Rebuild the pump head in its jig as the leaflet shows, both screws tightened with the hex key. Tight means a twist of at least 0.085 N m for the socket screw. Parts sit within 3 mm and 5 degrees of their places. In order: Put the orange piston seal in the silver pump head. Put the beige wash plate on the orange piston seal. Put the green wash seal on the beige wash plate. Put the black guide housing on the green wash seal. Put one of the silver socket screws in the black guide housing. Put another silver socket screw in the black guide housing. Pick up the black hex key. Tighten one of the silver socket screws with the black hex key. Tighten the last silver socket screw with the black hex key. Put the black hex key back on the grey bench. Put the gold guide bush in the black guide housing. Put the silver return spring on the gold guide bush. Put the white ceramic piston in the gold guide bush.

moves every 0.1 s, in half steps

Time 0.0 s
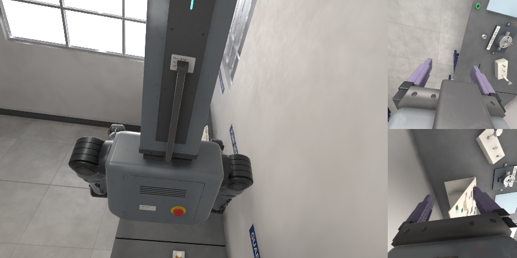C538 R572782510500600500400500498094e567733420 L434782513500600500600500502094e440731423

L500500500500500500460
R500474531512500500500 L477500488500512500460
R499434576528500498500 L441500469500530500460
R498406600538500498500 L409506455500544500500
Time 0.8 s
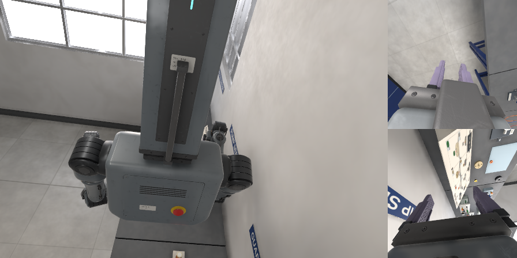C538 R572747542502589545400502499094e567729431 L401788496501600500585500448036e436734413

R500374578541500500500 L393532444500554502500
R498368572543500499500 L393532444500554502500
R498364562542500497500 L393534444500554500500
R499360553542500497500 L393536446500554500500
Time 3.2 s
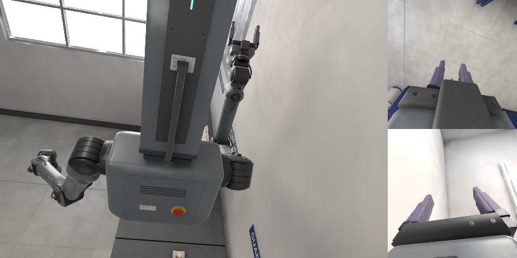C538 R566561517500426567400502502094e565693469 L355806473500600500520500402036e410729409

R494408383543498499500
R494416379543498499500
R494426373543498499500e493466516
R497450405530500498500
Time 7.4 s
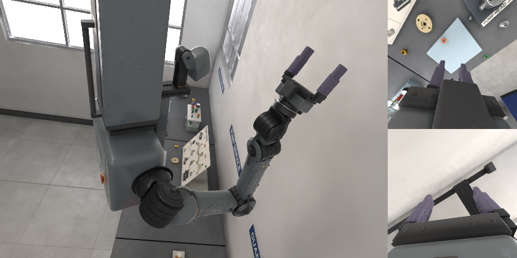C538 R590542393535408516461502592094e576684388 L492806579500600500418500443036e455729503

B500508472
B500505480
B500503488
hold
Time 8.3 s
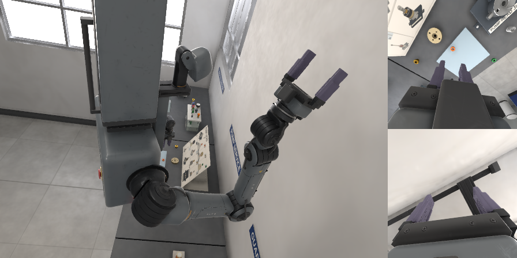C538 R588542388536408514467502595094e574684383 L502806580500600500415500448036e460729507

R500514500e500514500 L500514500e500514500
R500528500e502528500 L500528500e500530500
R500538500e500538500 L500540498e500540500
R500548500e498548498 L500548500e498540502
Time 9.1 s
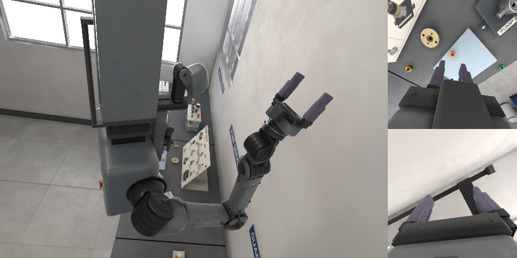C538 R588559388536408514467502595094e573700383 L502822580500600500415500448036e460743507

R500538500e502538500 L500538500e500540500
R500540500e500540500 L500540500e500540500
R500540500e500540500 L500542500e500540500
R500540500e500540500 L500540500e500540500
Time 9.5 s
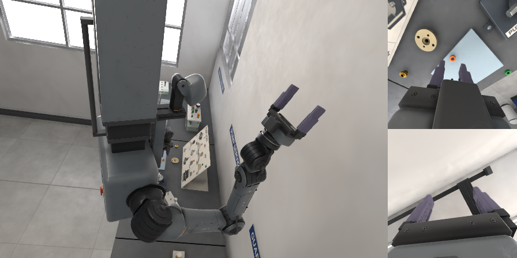C538 R588568388536408514467502595094e573709383 L502831580500600500415500448036e460752507

R500538500e500538500 L500536500e500540500
R500536500e502536502 L500536500e500540498
R500530500e504530501 L500530500e501542496
R500518500e505518503 L500518500e503532495
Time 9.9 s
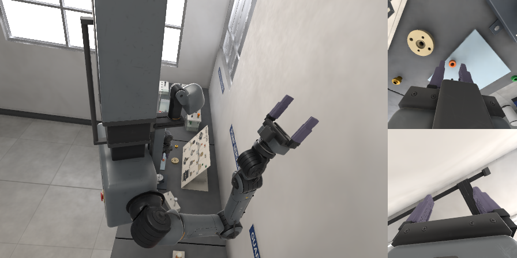C538 R588576388536408514467502595094e573717383 L502839580500600500415500448036e460762507

hold
hold
L500502500
hold
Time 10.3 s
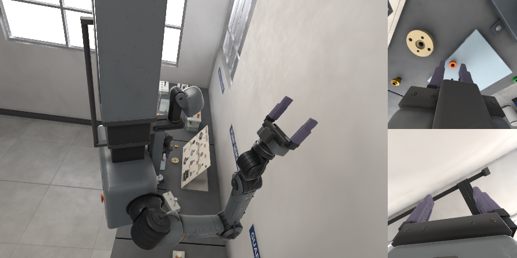C538 R588576388536408514467502595094e574717383 L502839580500600500414500448036e460763507

hold
L496510503
L493518504
L494514501
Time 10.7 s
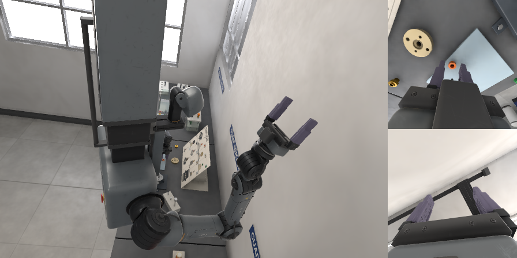C538 R588576388536408514467502595094e574718383 L501842580500600500415500448036e460763508

L500508500
L502508500
L500510500
hold
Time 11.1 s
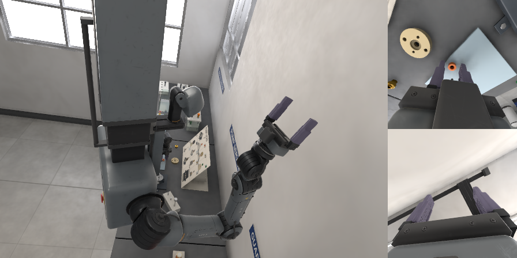C538 R588576388536408514467502595094e574718383 L501844580500600500415500448036e459762508

hold
L500500500500500500464
hold
hold
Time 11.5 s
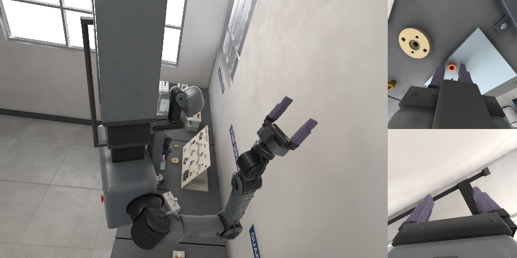C538 R588576388536408514467502595094e574718383 L501844580500600500415500448034e459762508

hold
hold
hold
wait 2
L500488500
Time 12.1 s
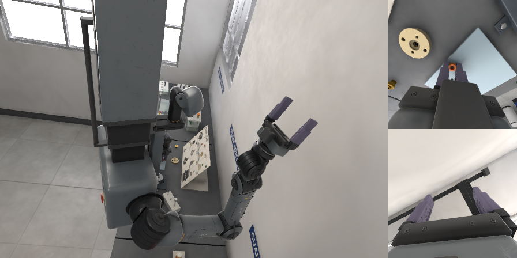C538 R588576388536408514467502595094e574718383 L501843580500600500414500448019e459762508

L501472496500496500500
L500458471500480500500
L498452441500462500500
L495454413500450500500
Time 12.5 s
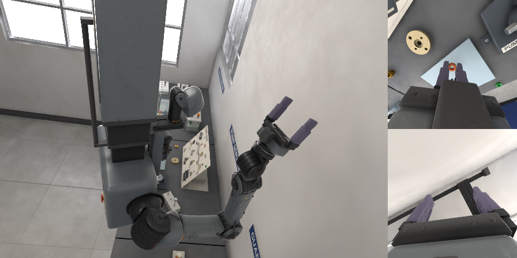C538 R588576388536408514467502595094e574718383 L501834571501600501427501432019e461767498

L492454402498442502500
L491458396498440502500
L492464393498440500500
L492472391498442500500
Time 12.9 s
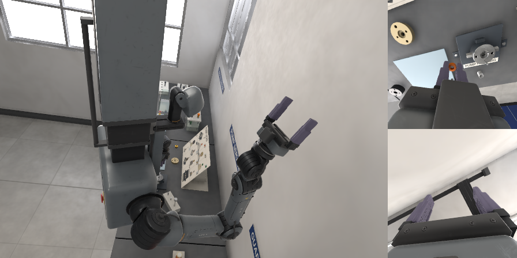C538 R588576388536408514467502595094e574718383 L499825548500600500464500407019e462771472

L494480393500442500500
L495504405500446500500
L495528425498454500500
L498542460498472500500
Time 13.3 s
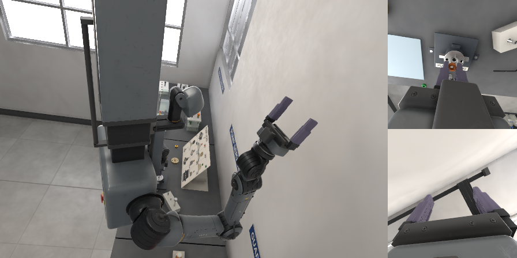C538 R588576388536408514467502595094e574718383 L498827530500600500500500400019e451770455

L500546488
L500530500
hold
hold
hold
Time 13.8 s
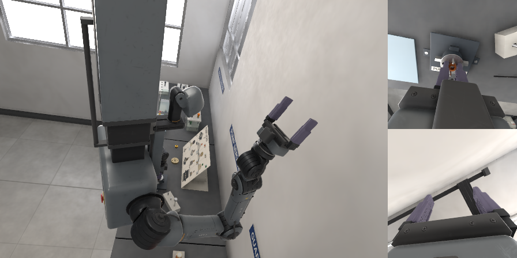C538 R588576388536408514467502595094e574718383 L498832529500600500502500400019e448770456

L500502500
L502506502502500498500
L502510502
L500510500500500500510
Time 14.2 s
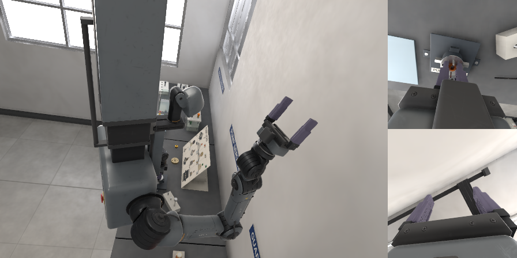C538 R588576388536408514467502595094e574718383 L498834529501600501502501400019e447770456

L500506500500500500508
hold
hold
hold
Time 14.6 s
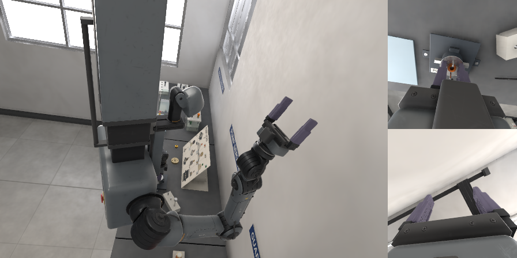C538 R588576388536408514467502595094e574718383 L498834529501600500502500400027e447770456

hold
hold
L498490500
L498480500
L500484500
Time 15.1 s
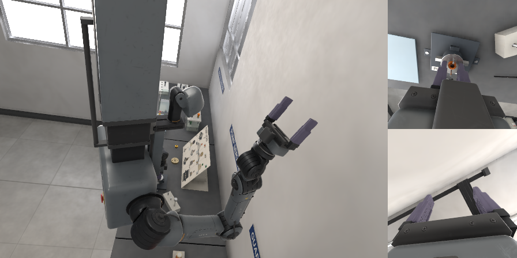C538 R588576388536408514467502595094e574718383 L498832529501600501502501400027e448770455

L502492500500500500483
hold
hold
hold
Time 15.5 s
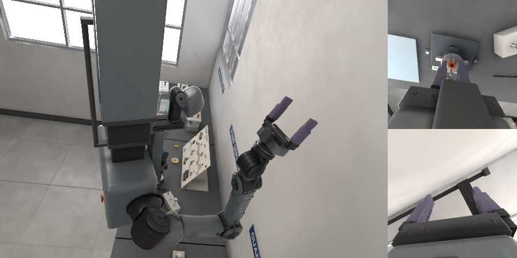C538 R588576388536408514467502595094e574718383 L498831529501600501502501400026e448770455

hold
hold
L500502500
L500508500
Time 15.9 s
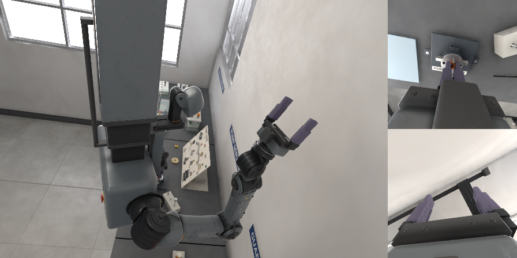C538 R588576388536408514467502595094e574718383 L498831529501600501502500400009e448770455

L500514500
L500518500
L500520500
L500524500
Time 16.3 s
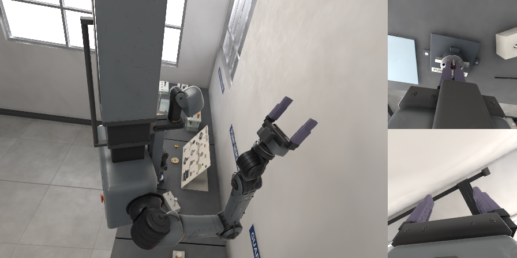C538 R588576388536408514467502595094e574718383 L498833530501600501502501400010e447770456

L500528498
L500530498500500500500
hold
hold
L500512498
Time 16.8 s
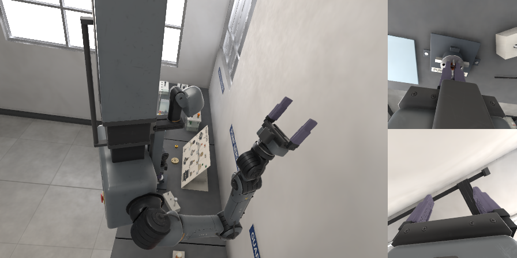C538 R588577388536408514467502595094e574718383 L498833530500600500502500400010e448770456

L500492498
L500472498
L503458505500496500540
L517458535500478500540
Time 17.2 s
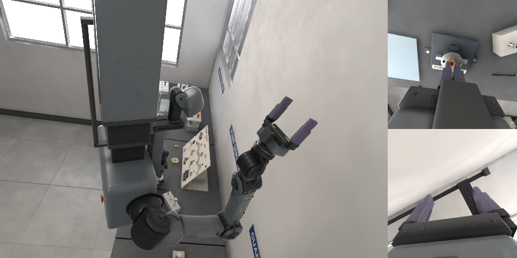C538 R588576388536408514467502595094e574718383 L498828530500600500503500400009e450770455

L532464569500460500540
L547486599500446500540
L554510614500440500540
L557526617500438500538
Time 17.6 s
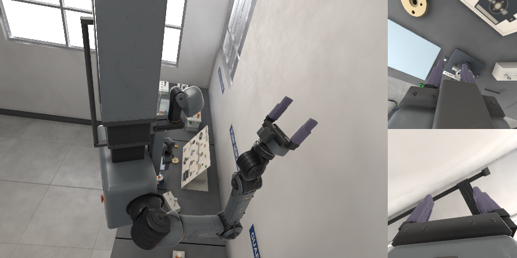C538 R588576388536408514467502595094e574718383 L508825549500600500540500408051e460771473

L556534615500438500500
L553542612502438500500
L553546608502440500500
L542546585502450500500
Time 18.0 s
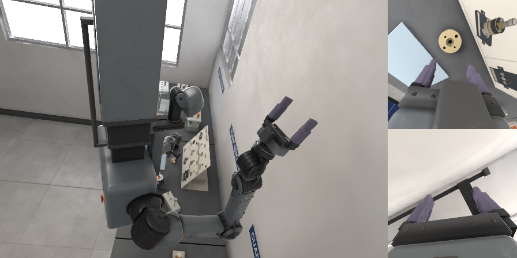C538 R588576388536408514467502595094e574718383 L520834574500600499578500437074e473765498

L529540559502464500500
L514528528502480500500
hold
hold
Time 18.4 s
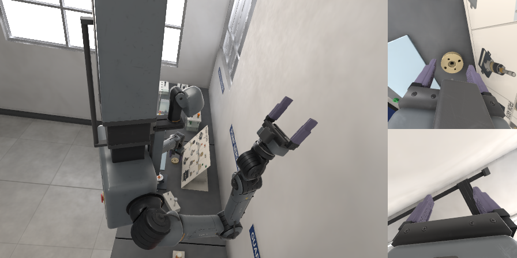C538 R588576388536408514467502595094e574718383 L523840583500600500588500452074e479759508

hold
L500518500
L500534498
L500530498
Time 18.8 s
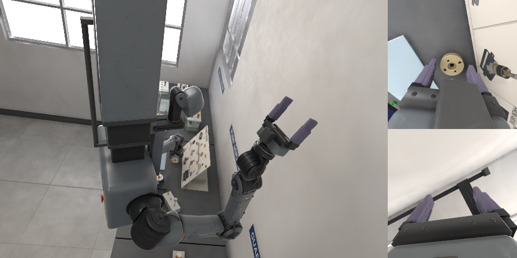C538 R588576388536408514467502595094e574718383 L523843582500600500588500452074e480759508

L500516500
hold
L500502500
L500502500498500500460
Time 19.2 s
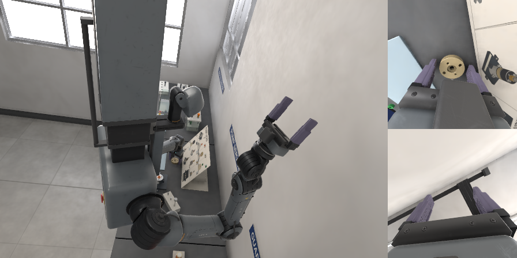C538 R588576388536408514467502595094e574718383 L523846582500600501588500452074e480758509

L500502500498500500460
L500498502500500500460
hold
L500500498500500500460
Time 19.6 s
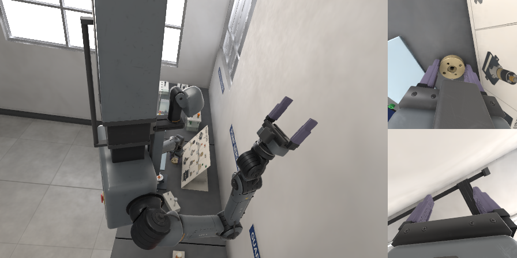C538 R588576388536408514467502595094e574718383 L523846582500600500588500452057e480758510

L500502498500500500490
L500502500500500500490
L500502500500500500490
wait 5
L500488500
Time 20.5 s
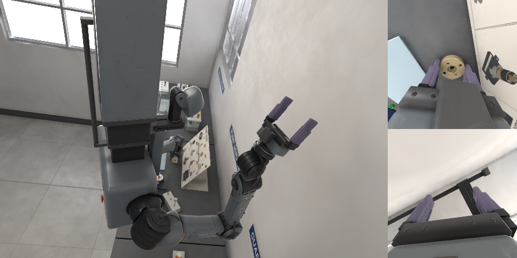C538 R588576388536408514467502595094e574718383 L523845582500600500588500452057e480758510

L499472496500496500500
L490452480500476500500
L479440457500456500500
L468442431500442500500
